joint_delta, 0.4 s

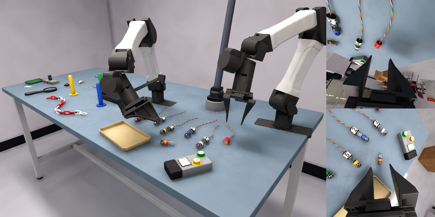R joints 19 24 94 49 56 64, 398 -53 890, 0 59 -81, 66 60 44, 46. L joints 36 -23 134 46 107 49, 263 175 880, 48 2 -88, -25 96 -12, 46. Camera 987 403 1229, -75 -54 -37, -57 82 -5

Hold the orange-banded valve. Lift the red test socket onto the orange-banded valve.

R536594379632554683500 L579530530449577373500
